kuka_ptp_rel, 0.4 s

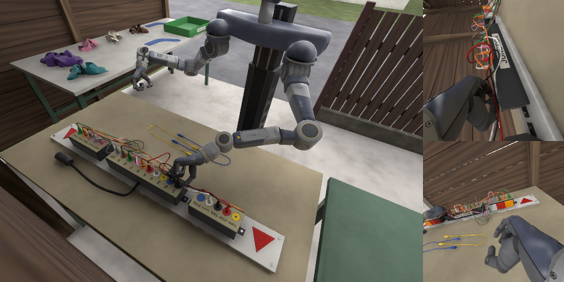R joints 97 51 -58 78 104 -89 -5, 398 -431 921, 8 82 -57, 100 -9 0, 11, tips 18 28 106, 18 65 108, 7 43 75, -10 41 66, -22 39 59. L joints 33 67 -96 77 0 -27 12, 695 93 863, 81 26 -53, -40 91 -15, 0, tips 15 -36 106, 18 -57 108, 7 -45 62, -10 -43 56, -22 -42 51. Torso joints 511. Base. Camera 953 408 1482, -59 -41 -70, -61 79 6

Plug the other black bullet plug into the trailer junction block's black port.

R: PTP_REL {A1 0.08, A2 -0.05, A3 -0.01, A4 0.04, A5 0.00, A6 -0.04, A7 -0.05}
R: GRIP(11.3)
L: PTP_REL {A1 0.00, A2 -0.08, A3 0.04, A4 0.14, A5 -0.10, A6 -0.15, A7 0.00}
L: SET_thumb({thumb_x -1.0, thumb_y 7.5, thumb_z 14.7})
L: SET_index({index_x -3.2, index_y -6.9, index_z 14.6})
L: SET_middle({middle_x 0.0, middle_y 1.0, middle_z 3.1})
L: SET_ring({ring_x 0.3, ring_y 0.4, ring_z 2.3})
L: SET_little({little_x -0.4, little_y 0.1, little_z 0.2})
